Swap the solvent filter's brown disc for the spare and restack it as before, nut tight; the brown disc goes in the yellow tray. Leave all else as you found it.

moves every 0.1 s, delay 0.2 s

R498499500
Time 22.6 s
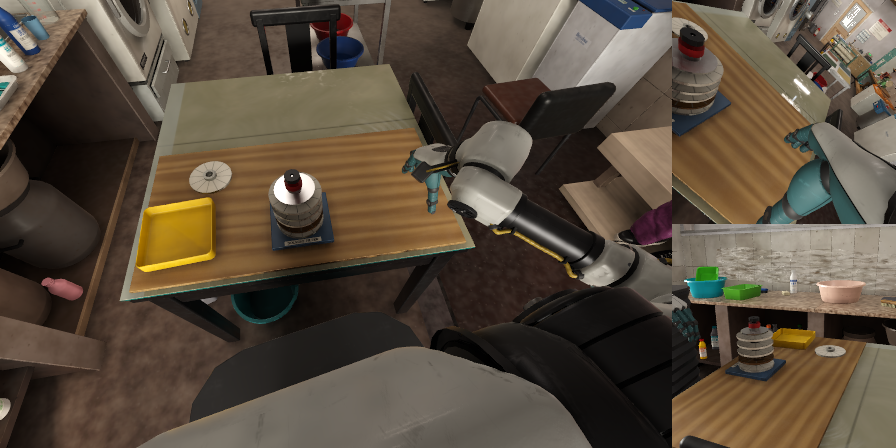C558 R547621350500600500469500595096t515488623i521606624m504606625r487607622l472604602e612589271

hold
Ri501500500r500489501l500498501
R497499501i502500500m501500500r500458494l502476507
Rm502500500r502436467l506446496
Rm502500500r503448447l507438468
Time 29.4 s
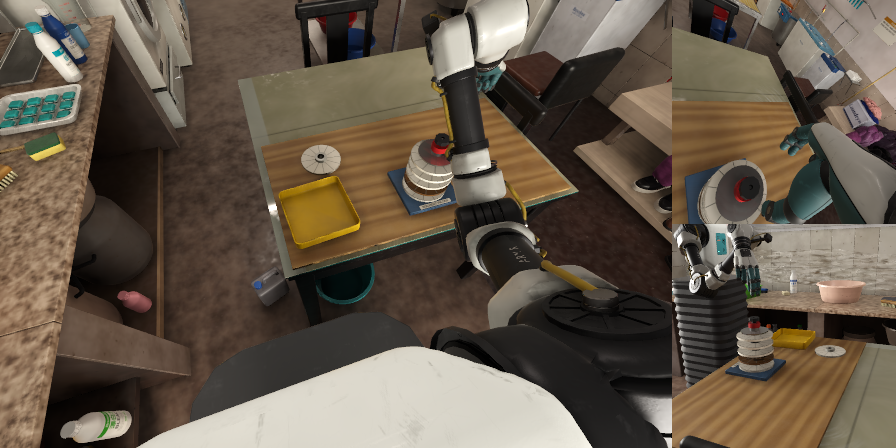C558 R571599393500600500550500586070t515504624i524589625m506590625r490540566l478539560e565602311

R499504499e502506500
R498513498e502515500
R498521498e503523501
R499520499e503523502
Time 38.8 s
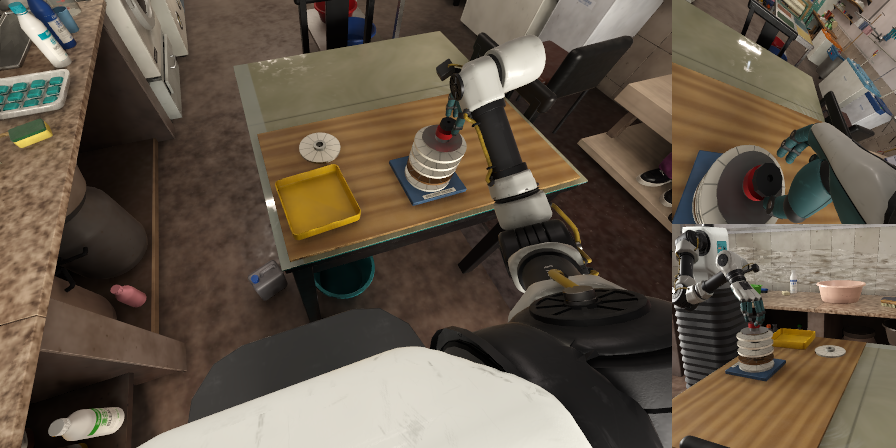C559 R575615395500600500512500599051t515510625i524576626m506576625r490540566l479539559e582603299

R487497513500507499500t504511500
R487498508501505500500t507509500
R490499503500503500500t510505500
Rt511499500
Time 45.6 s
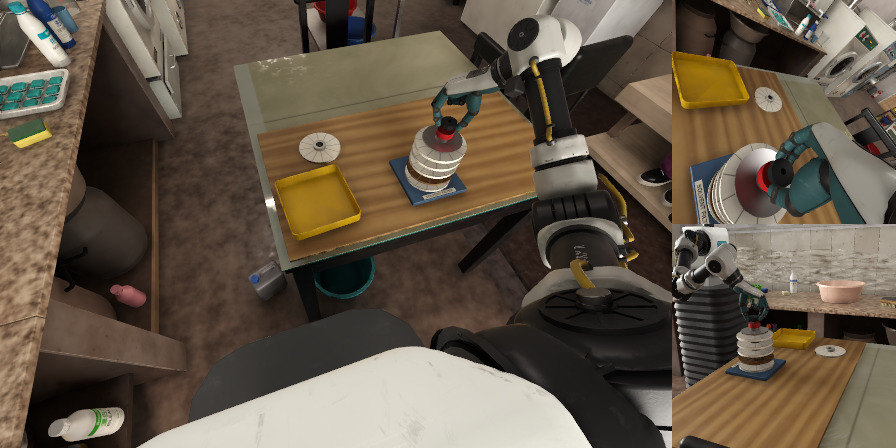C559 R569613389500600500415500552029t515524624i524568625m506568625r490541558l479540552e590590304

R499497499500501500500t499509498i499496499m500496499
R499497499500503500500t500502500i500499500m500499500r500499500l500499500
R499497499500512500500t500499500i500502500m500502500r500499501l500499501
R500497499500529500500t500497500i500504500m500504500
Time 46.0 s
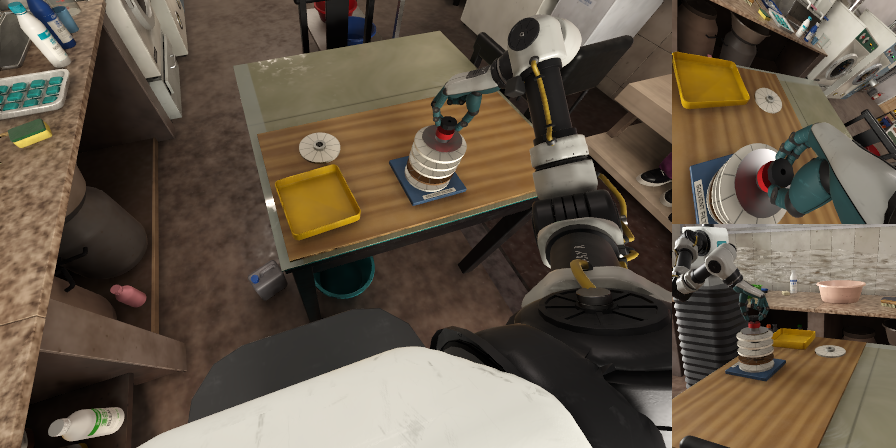C559 R569613390500600500415500552031t515523624i524568625m506568625r490542557l478541551e590590304

R500498498500543500500t500497500i500505500m500505500
R499498498500549500500
R498499499500550500500
R498499499500552500500i500501500m500501500r500500502l500500502
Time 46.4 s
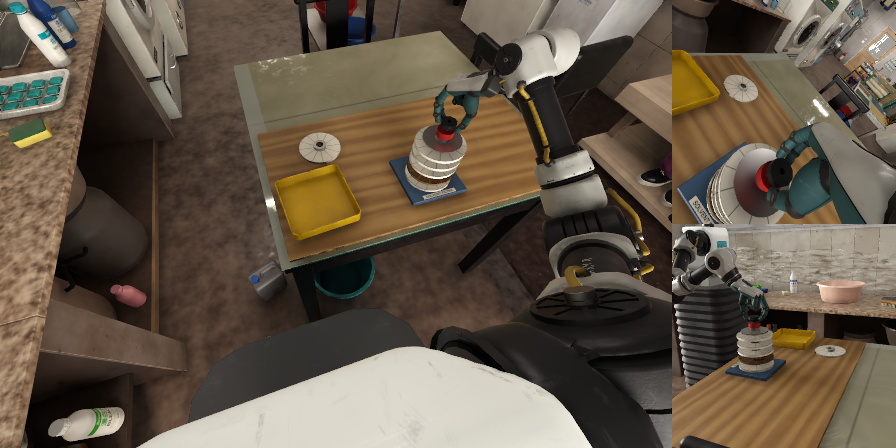C559 R570613390500600500444500583038t515519624i524573625m506573625r491541558l478540552e594592298

R499499499500553500500r499501504
R499498500500554499500i500501500r499500505l501499505
R499499500499554499500
R498499499499553499500r500500502l500500503
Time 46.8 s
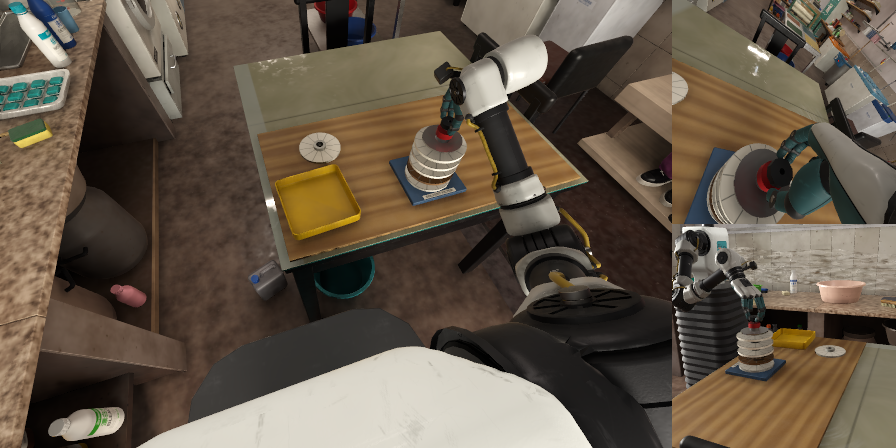C559 R570613390499600501514500599041t515518625i524574625m506574625r490541560l478540554e585603296

R498499498499553499500r500500502l500500502
R498499498499554499500r500500502
R498499498498549499500
R498498498499531499500r500500502l501500501
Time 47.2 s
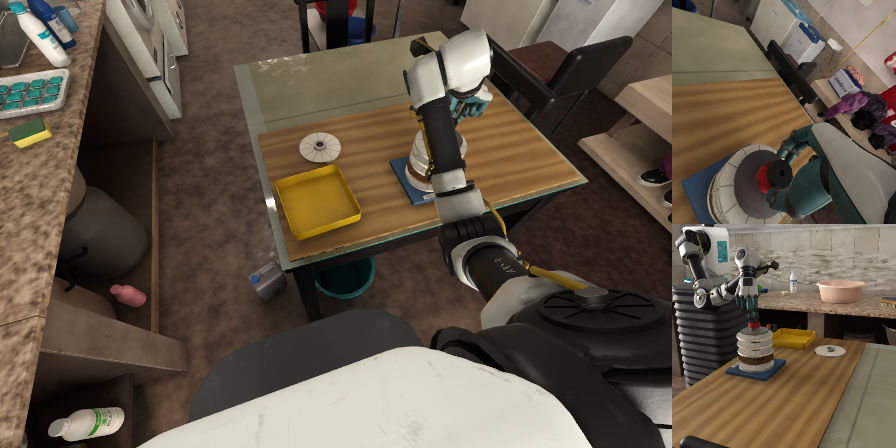C559 R570613390499600501571500571041t515518625i524575625m506574625r490541563l478540558e560608305

R499498498r500499501
hold
hold
hold
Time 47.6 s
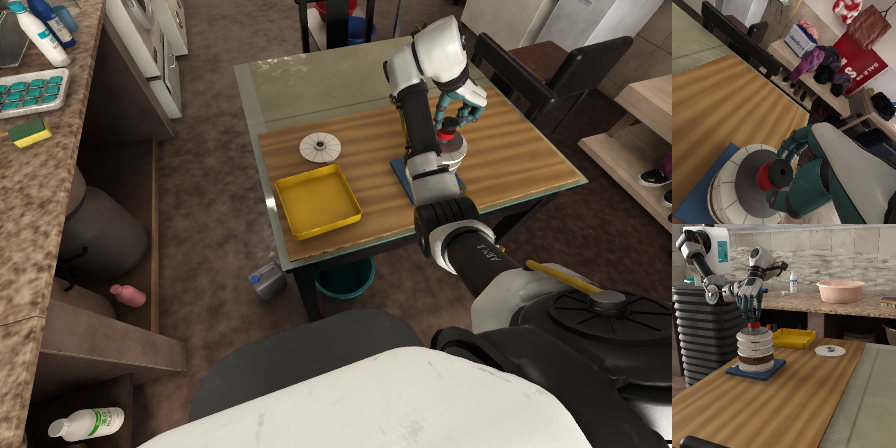C559 R570613390500600501595500532041t515518625i524575625m506574625r490540566l479539559e549604311

hold
hold
hold
hold
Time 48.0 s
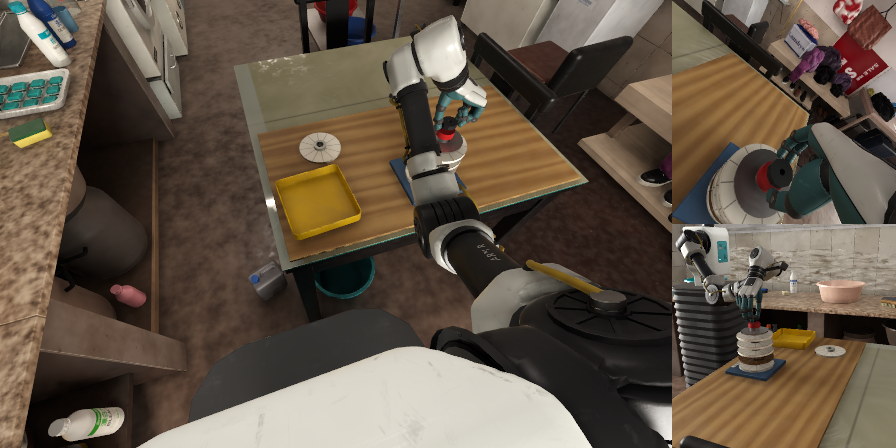C559 R570613390500600500595500532041t515518625i524575625m506574625r490540566l479539559e549604311

R499498499500498500500t500508500i500493500m500493500
R499498499500492500500t500513500i500488500m500488500
R499498498500476500500t500513500i500488500m500488500
R499499498500459500500t500503499i499500500m500499499
R499499498500449500500t501511496i499498498m500497497r500501498l500500498
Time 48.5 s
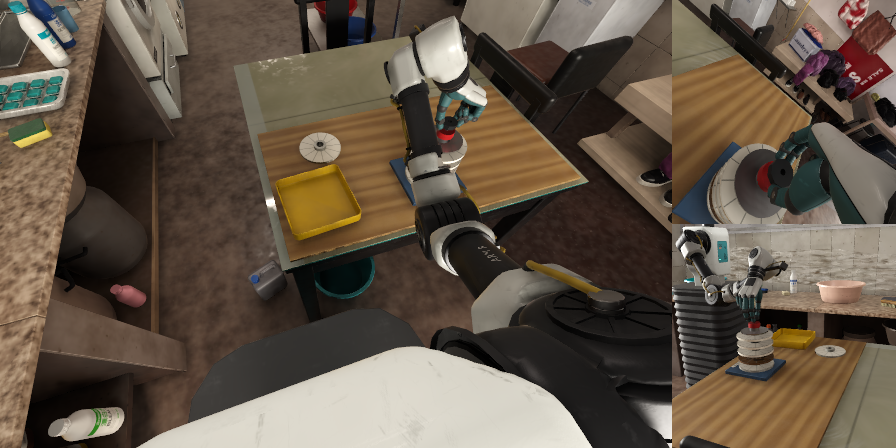C559 R570613390500600500592500539031t515523625i524569626m507569626r490540566l479539559e549604311

R499499498500447501500t501519494i498494497m499493496r500500497
R499498499500446501500t501520494i499492497m499491496l501500497
R499498499500446501500t500520495i499490498m500490497r500500497
R499498499500447501500r500500497l501501498
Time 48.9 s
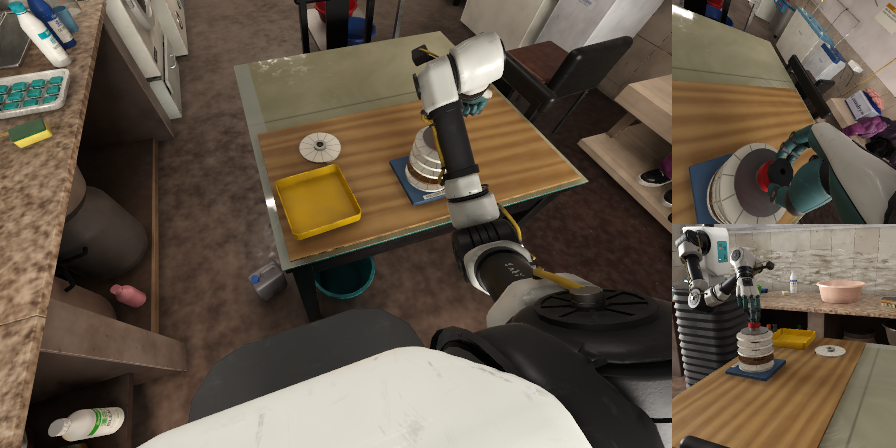C559 R570613390500600499546500589030t516525624i524569625m506569625r490540564l479540558e565609303

R499498499500446501500l500500498
R499498499500447501500r500500497l500500498
R499498499501449501500
R499498499500449502500r500501497l500501498
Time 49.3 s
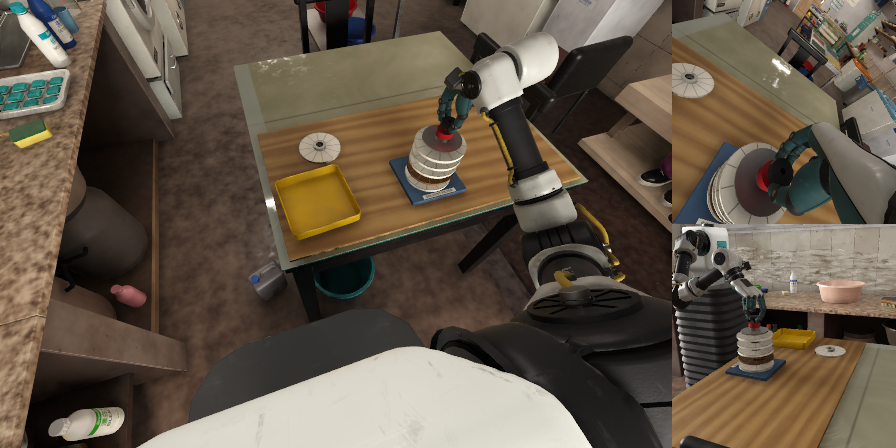C559 R570613390501600499473501596029t516525624i524569625m506569625r490540561l479540555e589599296

R499498499500451502500
R498496499500465501500
R498494499r500501498l500501498
hold
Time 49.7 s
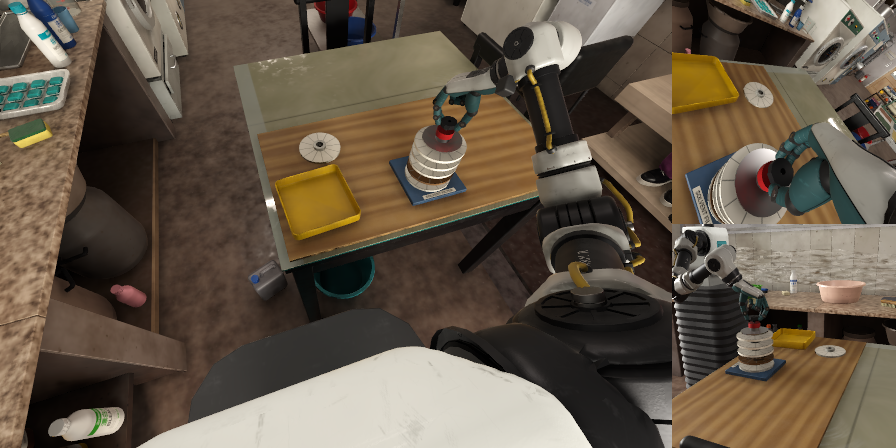C559 R570613390500600499423501564029t515525624i524569625m506569625r490541558l478541553e592591302

R499494498501500500500
Rt501520494r500502499
hold
hold
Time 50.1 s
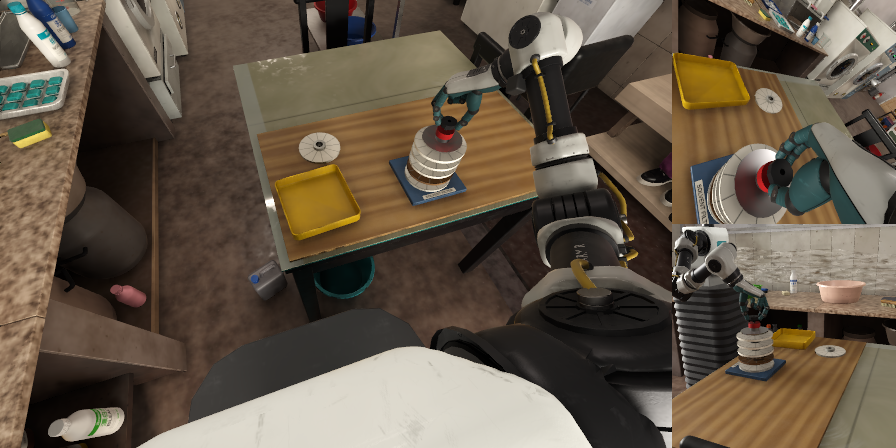C559 R569613389500600499415500552029t515525625i524569625m506569625r490541556l478542551e590590304

R499497499500503500500t500512497i499495499m500494498
R498499499500508500500t500502500i500499500m500499500r500499500
R499499498500523500500t500498500i500502500m500502500
R499499498500539500500t501497500i500504500m500504500
R500499498500548500500t502495500i500507500m500506500r500499502l500499501
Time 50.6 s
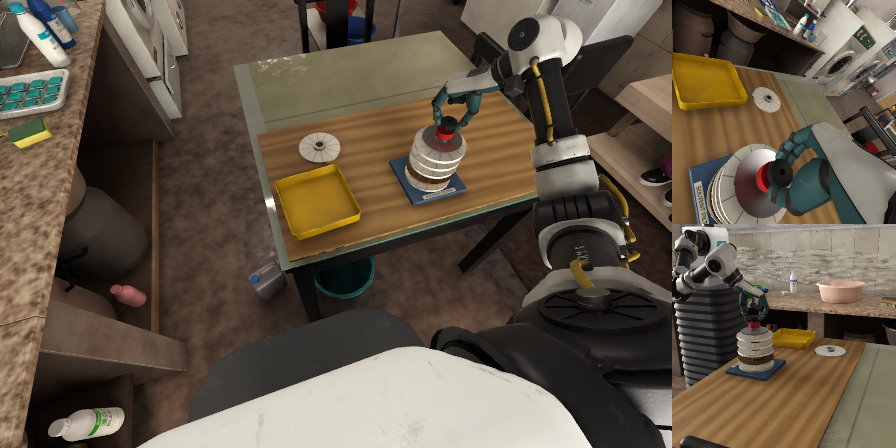C559 R569613390500600500417500556030t514523625i524569625m506569625r490543556l478542551e591590303

R499499499500550500500i500505500r500497503
R499499500500552500500t500498500i500502500r500499506l501498505
R498500499500553499500r500499504l501499504
R498499499500554499500r500500503
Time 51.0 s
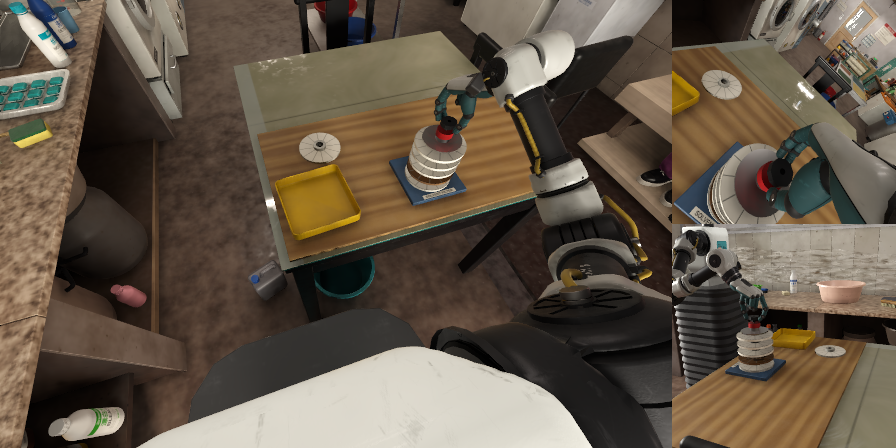C559 R570613390500600500463500593041t515518625i524575625m506575626r490541557l478541552e593595296

R499499499499554499500r500500502l500500504
R499499499499553499500r500500502
R499500498499553499500r500500502l500499503
R499500498499553499500r500500502
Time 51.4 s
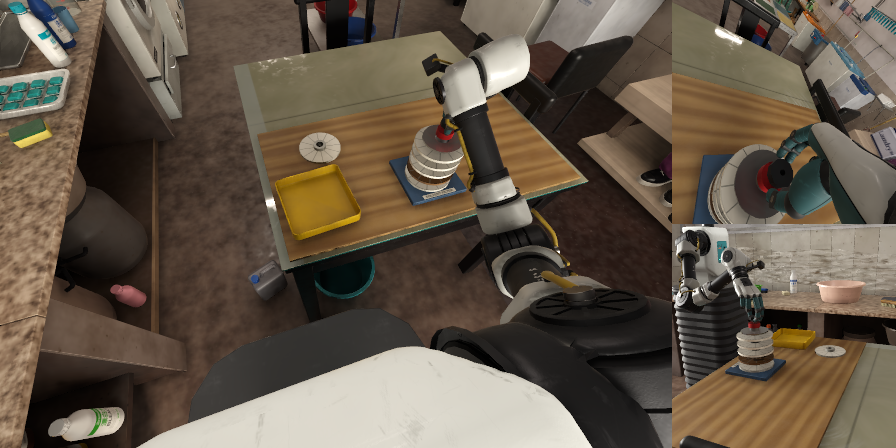C559 R570613390499600500536500593042t515518625i524575625m506575626r491540562l479540556e573607300

R499499498498552499500r500500502
R498498498498537499500
R498498498499518499500
hold
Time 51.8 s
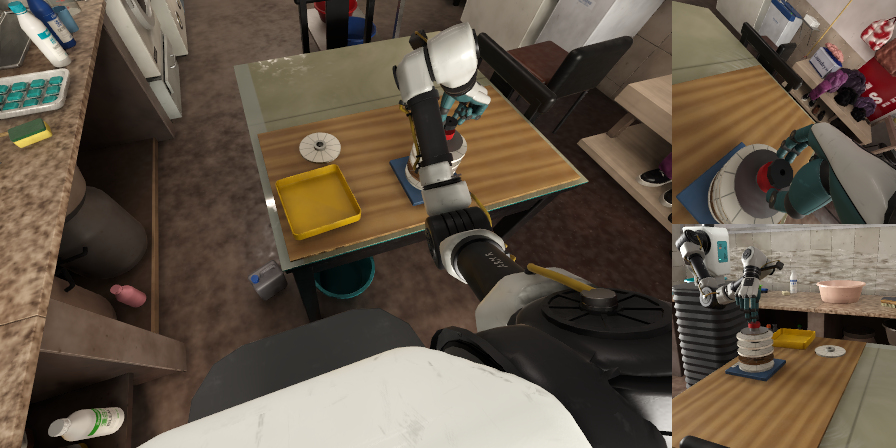C559 R570613390499600501589501546042t515518625i524575625m506575626r491540565l478539559e552606309

hold
hold
hold
R499499500500497500500t500504500i500496500m500496500
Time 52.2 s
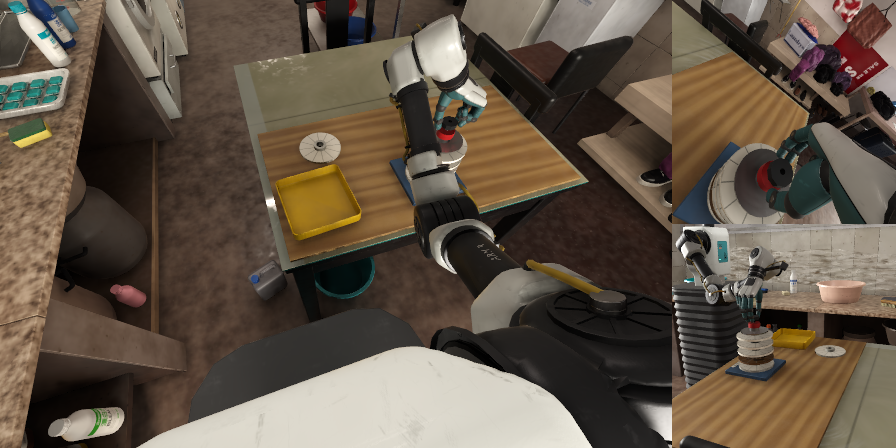C559 R570613390500600500595500531042t515518625i524575625m506575626r491540565l478539559e549604312

R499498500500492500500t500513500i500488500m500487500
R500498499500476500500i500488500
R500498498500459500500t500506500i500494500m500494500
R500499497500449500500t500507497i499499498m500498497
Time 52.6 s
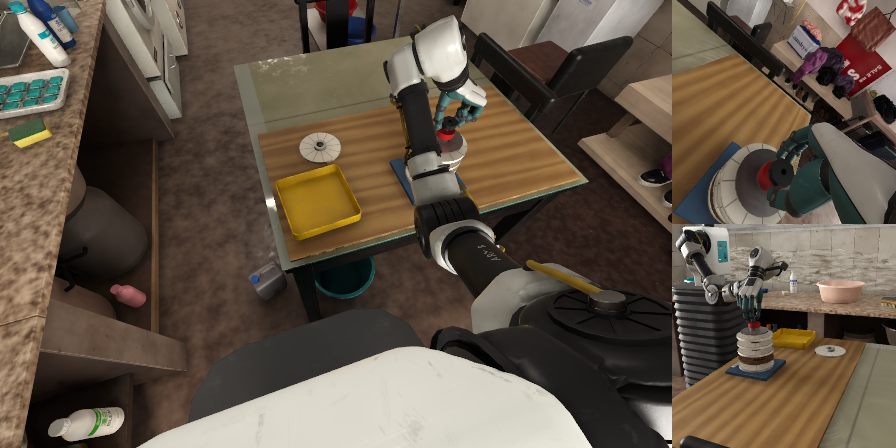C559 R570613390500600500593500536034t515522625i524571626m507571626r491540565l478539559e549604311

R499499498500447500500t500516495i498496498m499495496r500500497l501501498
R499499498500446500500t499521493i498493497m499492495
R500498499501445501500t499519495l501501497
R500497499500446501500t499520495i499490498m500490497r500500497
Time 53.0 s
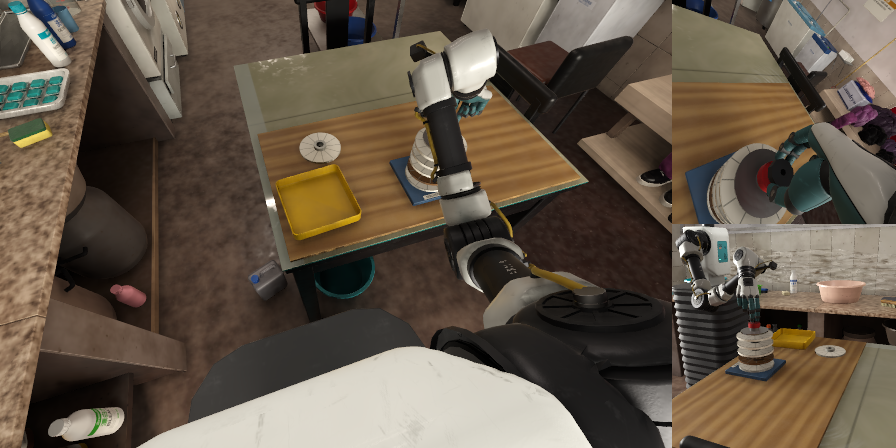C559 R570613390500600499562501578030t517524625i525568625m506569626r491540565l479539559e565609303

R500497499500447501500l500500498
R500498499500448501500r500500497l500500498
R500498499500449501500r499500497l500500498
R500498500500449501500
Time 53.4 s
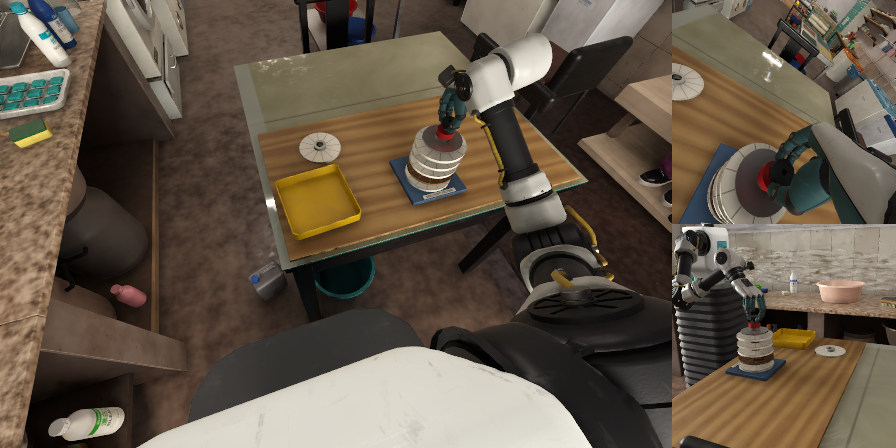C559 R569613390501600499482501598028t516525624i524568625m506569625r491540561l479540556e589600296

R500497500501450502500r500501498l500501498
R499496500501464502500
R499494500
R499494500t499520494r499501499l500501498
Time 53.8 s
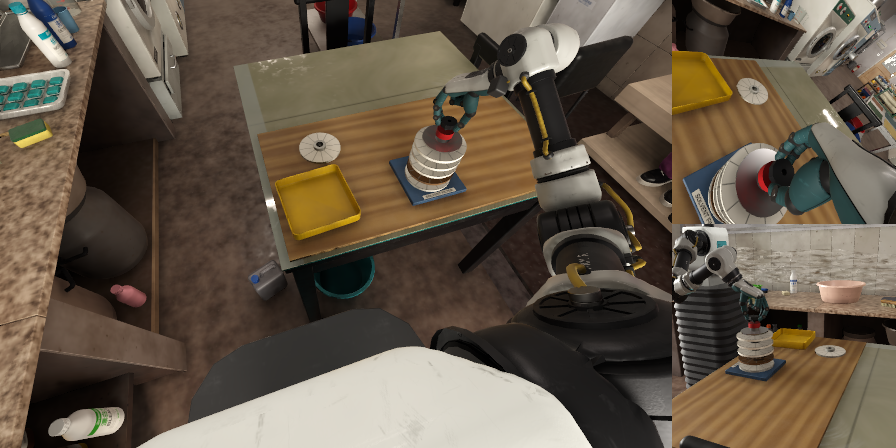C559 R569613390501600499423501564028t516525624i524568625m506569625r490540558l479540553e592591302

R500495500500500500500
hold
Rr500501499
hold
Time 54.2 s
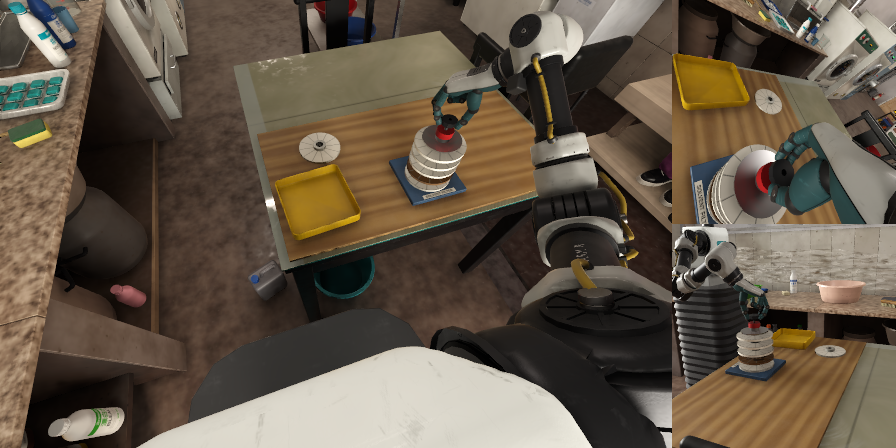C559 R569612390500600500414500552028t515525625i524567625m506569625r490541557l478541552e590589305

R499495500
R499489500
R497480500500502500500
R492470500500504500500
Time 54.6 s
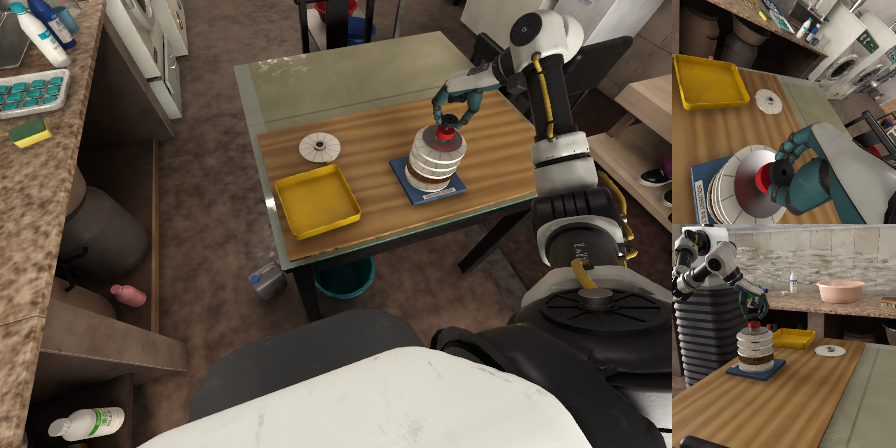C559 R569611390500600500414500551028t515525625i524567625m506569625r490542556l478542551e590589305

R483468498500508500500
R473476495500513500500
R469489491500516500500
R474502489500516500500
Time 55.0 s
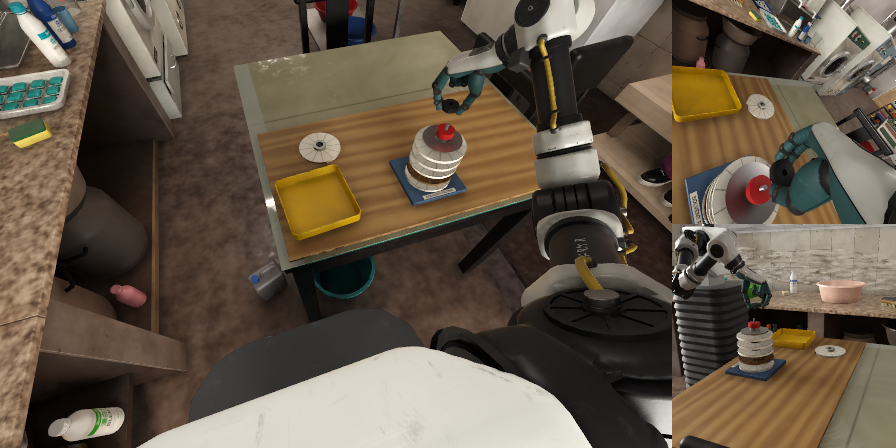C559 R566602390500600500417500556028t514525624i524567625m506570625r490542556l478542551e589587307

R480511488500515500500
R484519486500517500500
R486524483500519500500
R486531479500520500500
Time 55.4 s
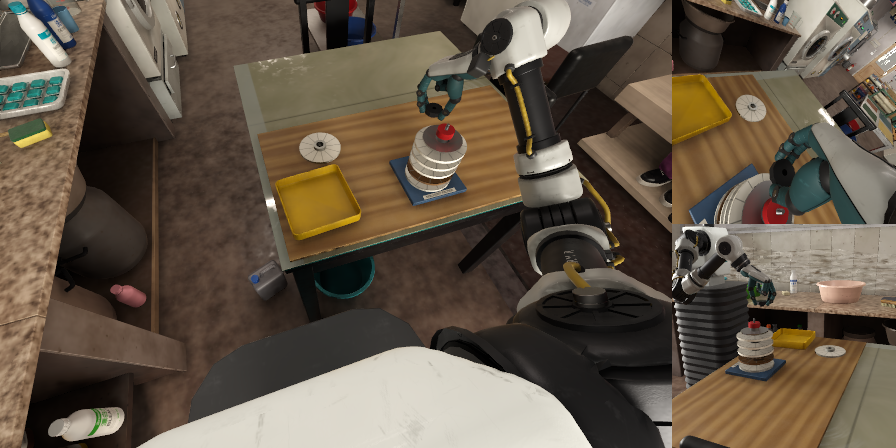C559 R556602386500600500431500573028t514525624i524567625m506570625r490542556l478542551e588594303

R486537477500519500500t502520494r500501499
R487543475500519500500
R488546474500519500500
R488548473500520499500
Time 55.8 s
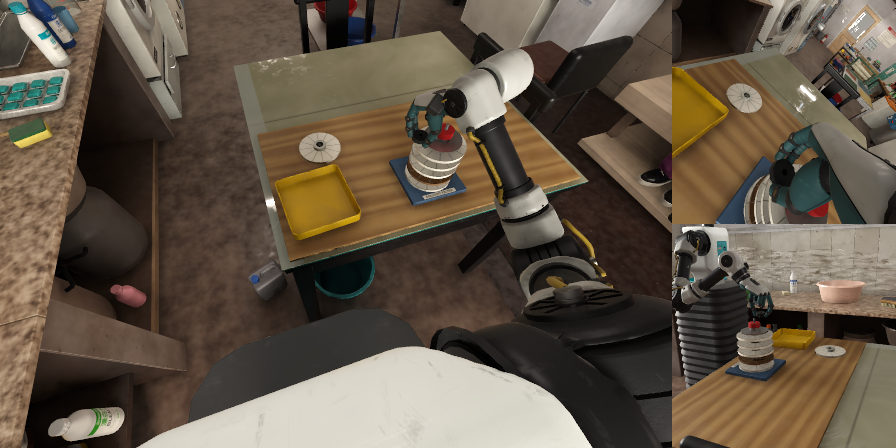C559 R550617378500600500457500590028t514525624i524567625m506570625r490543556l478542551e587604292

R488549473500520499500
R487549473500520499500
R488549474499519499500
R490546478499516499500
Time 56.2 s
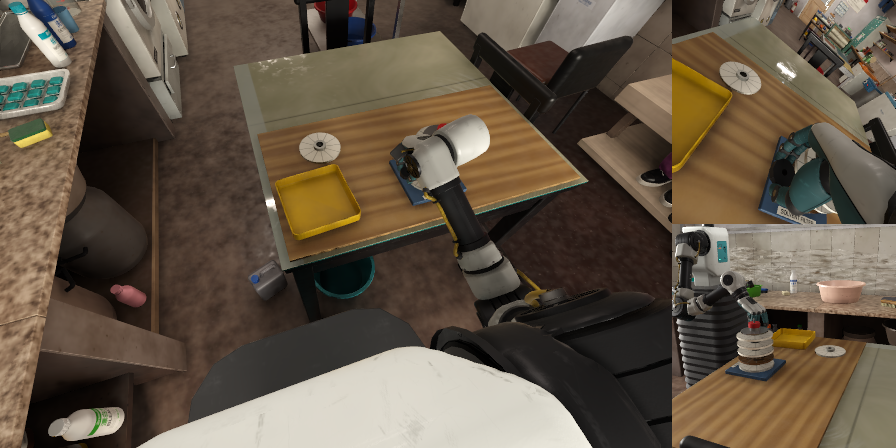C559 R546637368499600500483500599028t514525624i524567625m506570625r490543556l478542551e575620277

R493541484500511499500
R497533492500506500500
R499523497500502500500
R499510500
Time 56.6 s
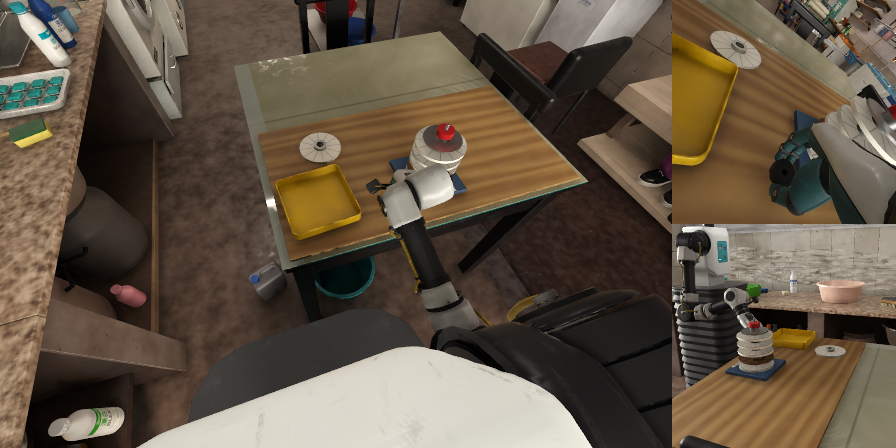C559 R543655360500600499503501600028t514525624i524567625m506570625r490543556l478542551e559629262

hold
hold
hold
hold
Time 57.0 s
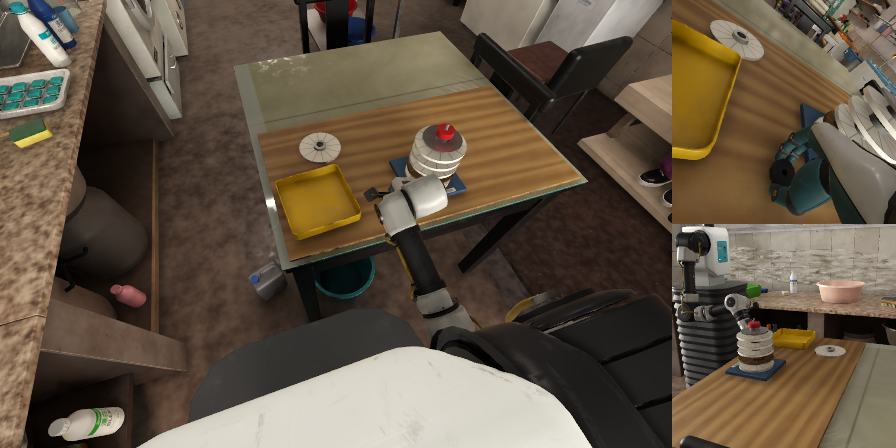C559 R543660360500600499504501600028t514525624i524567625m506570625r490543556l478542551e557629259

R500499499
R500499500
hold
Rt503520494i498491497
R500498500
hold
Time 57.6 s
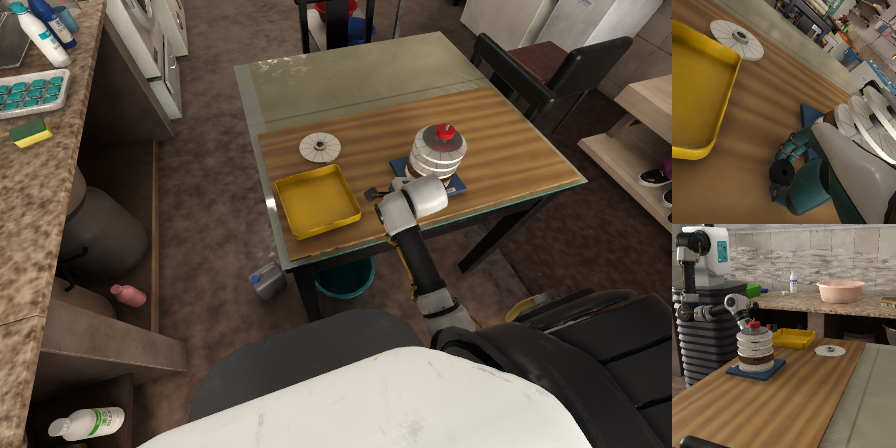C559 R543660360500600499504501600028t514525624i524567625m506570625r490543556l478542551e558629259

hold
R499499499500501500500t501512497i499494499m500494498
R499498499500502500500t500502500i500499500m500499500
R499497499500502500500t500498500i500502500m500502500
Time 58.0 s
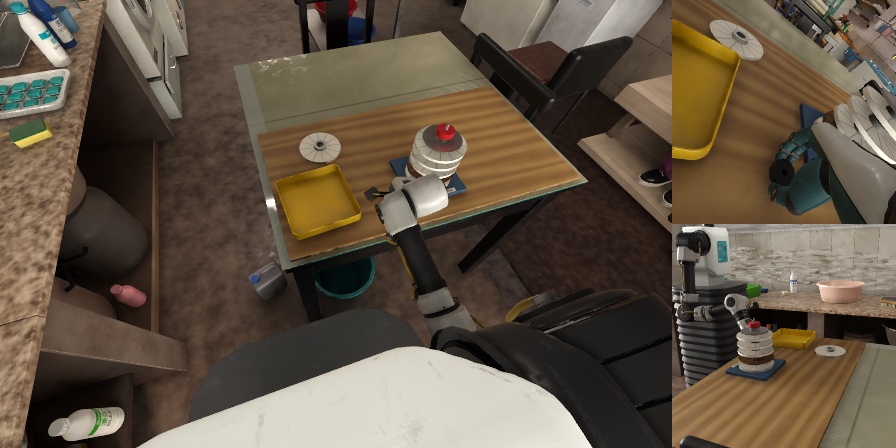C559 R543660360500600499504501600028t516526624i524568625m506569625r490543556l478542551e558629259

R499495500t500496500i500504500m500504500
R499489500t500492500i500508500m500508500r500499501l500499501
R499482501t500484500i500516500m500516500r500499502
R498468505500501500500t499487500i500513500m500512500r500499505l500499504
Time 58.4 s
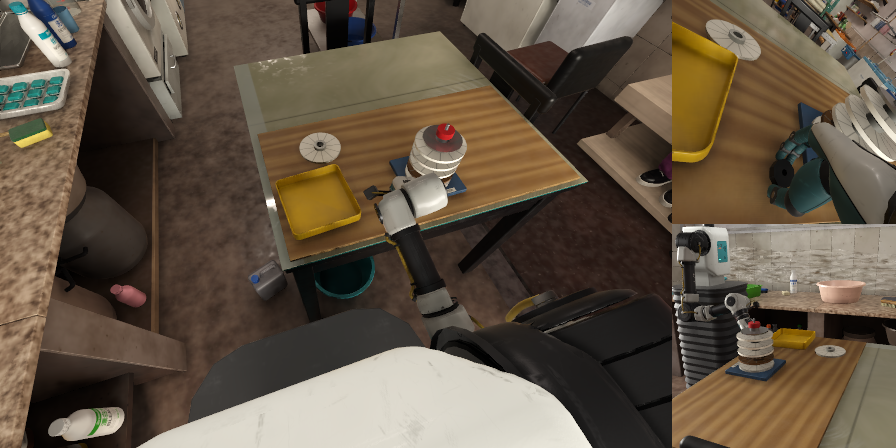C559 R543659360500600499506501600035t516522624i524571625m506573626r490543556l478542551e557629259

R498455511500503500500r500499504l501499504
R499448518500504499500r500499507l501499506
R502448522500505499500
R507450525500505500500r500499505l500499504
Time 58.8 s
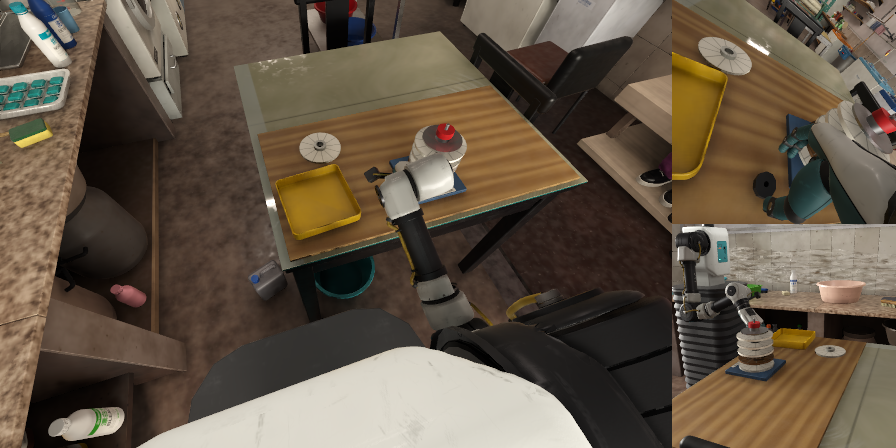C559 R543645363500600500509500600062t515508625i524585625m506586626r490541560l478540555e557628265

R513453526500506500500r500500502l500500502
R521456527500506500500
R526458528500507500500
R532464528500507500500
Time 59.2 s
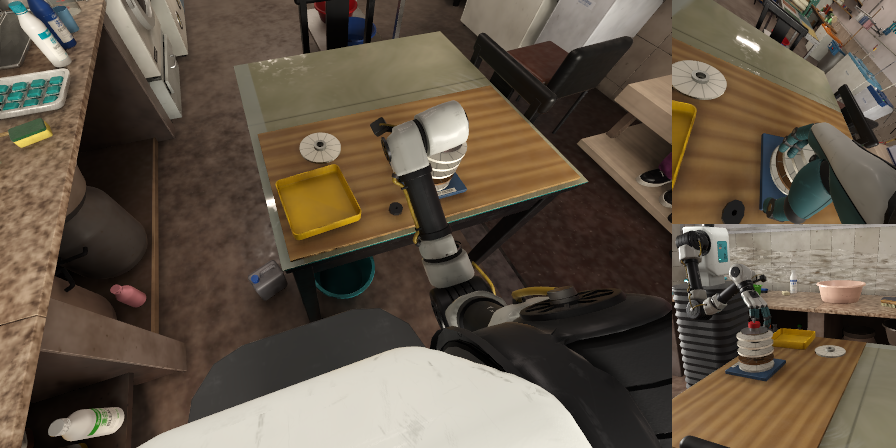C559 R547626373500600500516500599063t515508624i524585625m506586626r490540566l478539559e558623282

R536468527500507500500
R538474524500506499500
R536481521501505499500
R527496515501504500500
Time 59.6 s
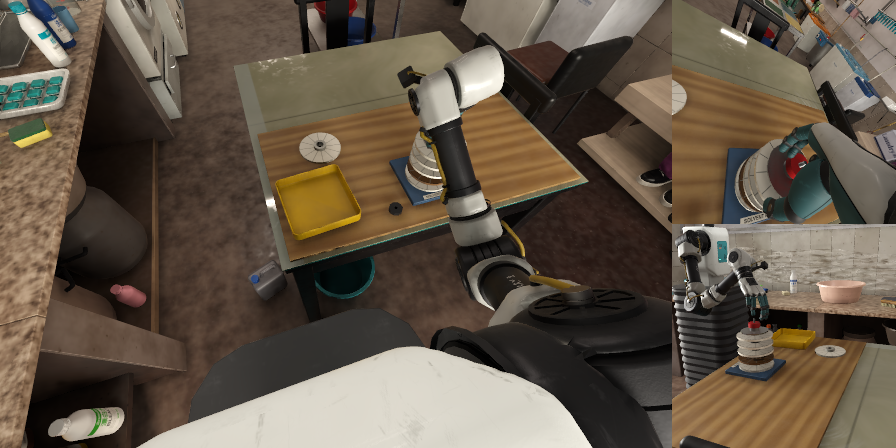C559 R560613384500600499525501597063t515508624i524585625m506586626r490541566l479539559e567613297

R515512507
R505522502
R501523499
R499515499
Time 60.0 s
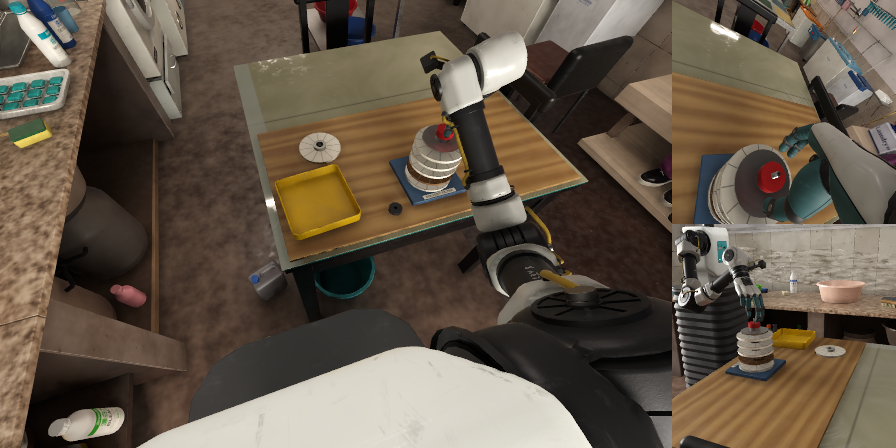C559 R570614390499600499530501596063t515508624i524585625m506586626r490541566l479539559e575607300

hold
R499498499
hold
hold
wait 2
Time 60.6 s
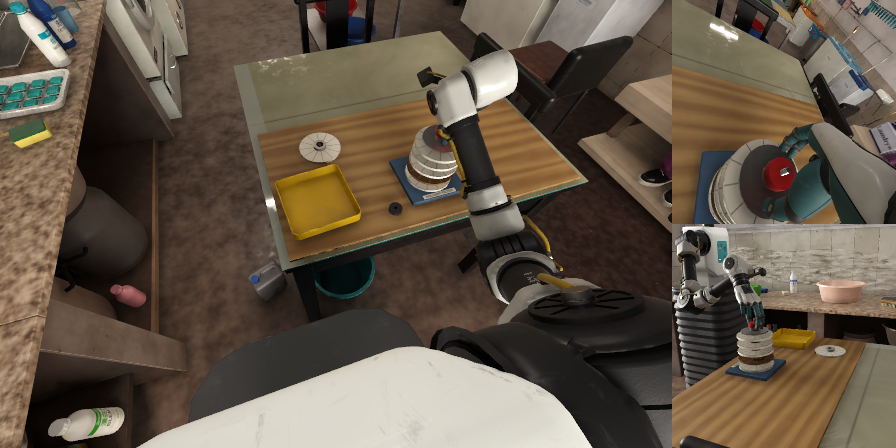C559 R570619390500600500530500596063t515508624i524585625m506586626r490541566l479539559e575609297

R499498498
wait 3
Rt500512500i500488500m500488500
hold
Rt500511500i500488500m500488500
Rt500510500
Rt500504500i500495500m500494500
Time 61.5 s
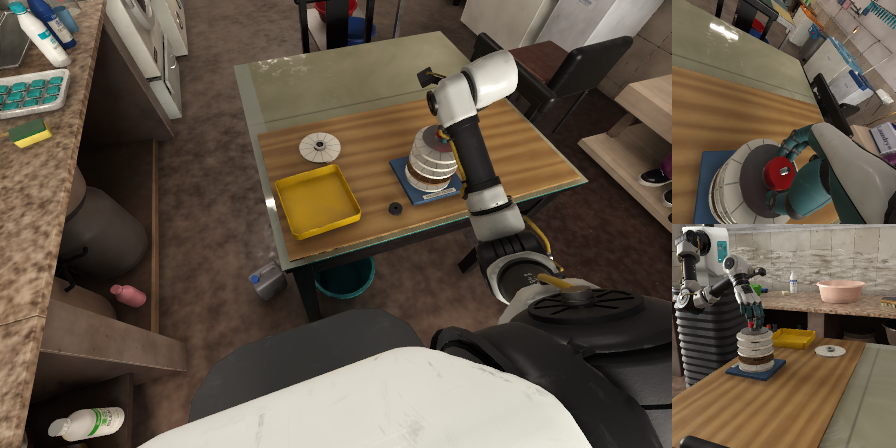C559 R570619390500600500530500596043t515518625i524575625m506576626r490541566l479539559e575609297

Rt500499500i500498500m500497500
Rt501504498i499496499m500496498
Rt502512497i499494498m500495497r500500497l500500497
Rt502518496i499492498m500493497l501500497
Rm500494498r500500497
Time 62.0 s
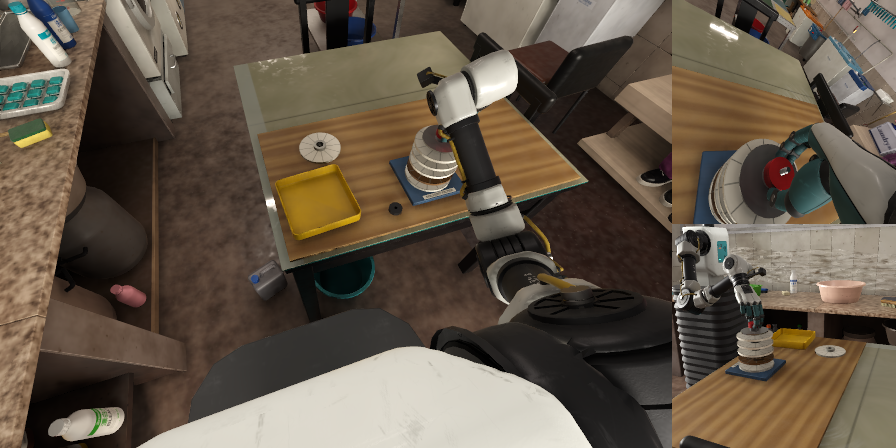C559 R570619390500600500530500596036t515520625i524571626m506570626r490541566l479539559e575609297

R499494499i499491498m500493498r500500497l501501498
R499487499l501500498
R499478499r500500497l500500498
R499471499t501516496r500500497l500500498
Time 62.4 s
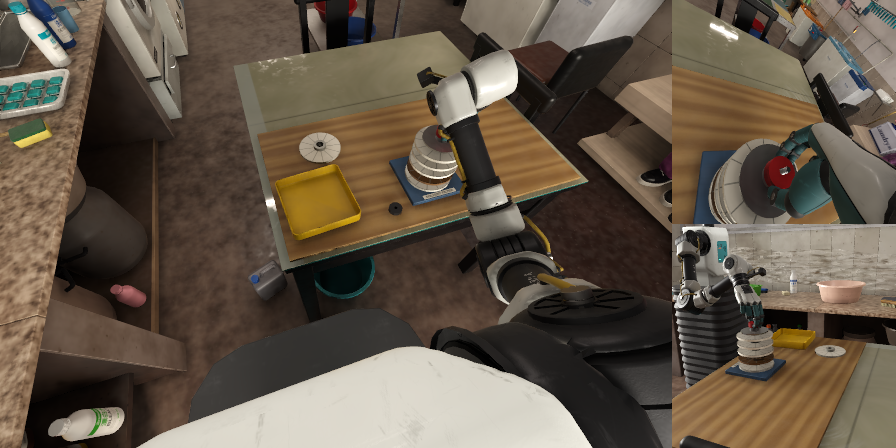C559 R570619390500600500530500595033t515522624i524570625m506570625r490541562l479540556e575609297

R496471501
R490474505500499500500r500501497l500501498
R478488512500497500500
R465505519500496499500
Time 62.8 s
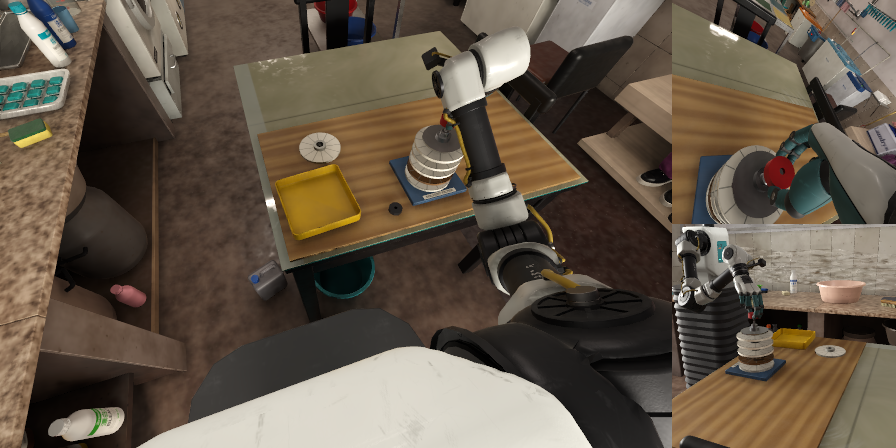C559 R569609390500600500530500596033t515522624i524570625m506570625r490540559l479540554e574606301

R457522520500495499500r499501499l500501499
R454531515500494500500
R457537505500493500500
R462542493501493500500r500501499
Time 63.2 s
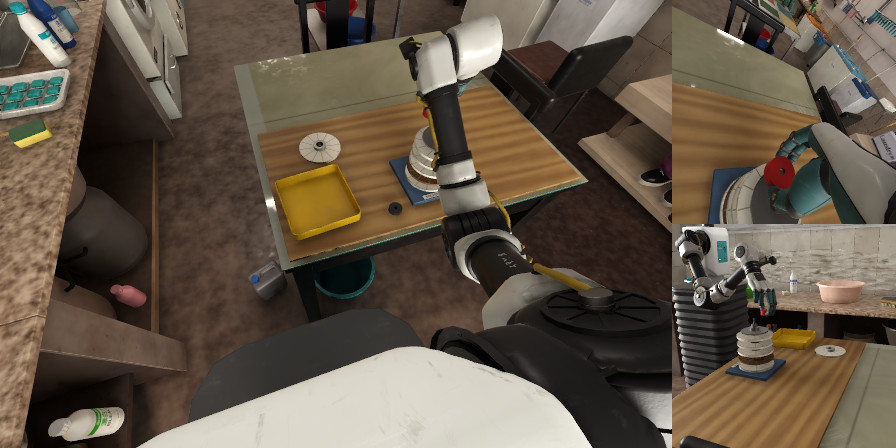C559 R560609396500600499526501597033t515522624i524570625m506570625r490541557l479541552e558606307

R468545483501493500500
R473546475501493500500
R478546470500494500500
R482545466500494500500
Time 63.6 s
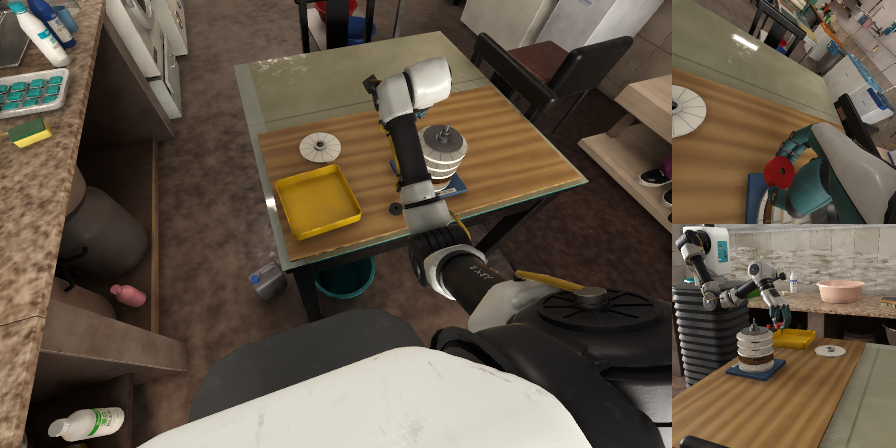C559 R542627396500600500515500599033t515522624i524570625m506570625r490542556l478542551e547614300

R485544466500495500500
R488543470500496500500
R492538479500497501500
R496531489
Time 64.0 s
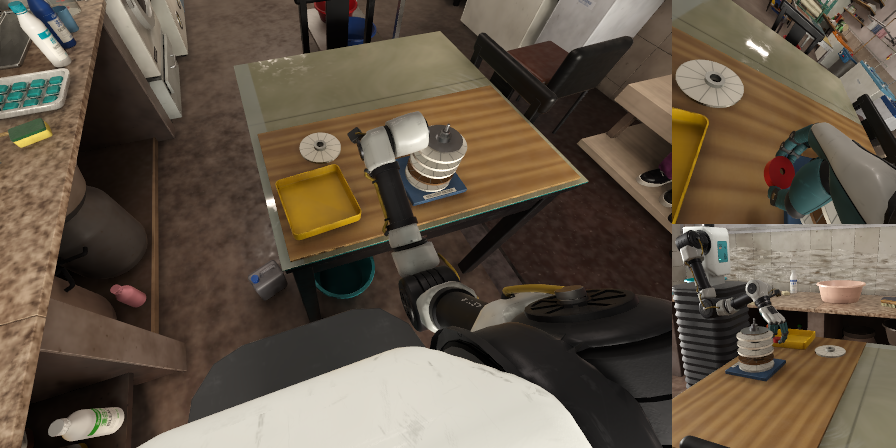C559 R535646384500600500507500600033t515522624i524570625m506570625r490543556l478542551e544624285

R499520496
R499509499
hold
R499498499
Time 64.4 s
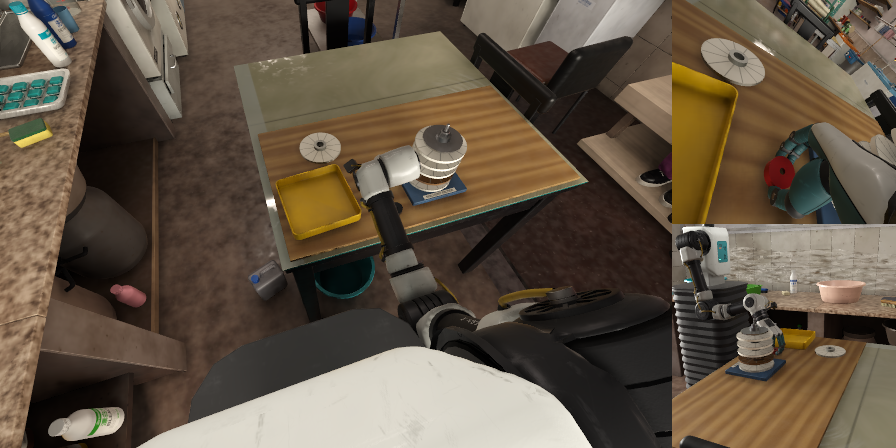C559 R533660378500600499504501600033t515522624i524570625m506570625r490543556l478542551e543627277

hold
Rt500512498i499493499m500495499
R500498499500501499500t500504500i500498500m500498500
R500498499500502499500t500499500i500501500m500501500
R499497499t500497500i500503500m500503500
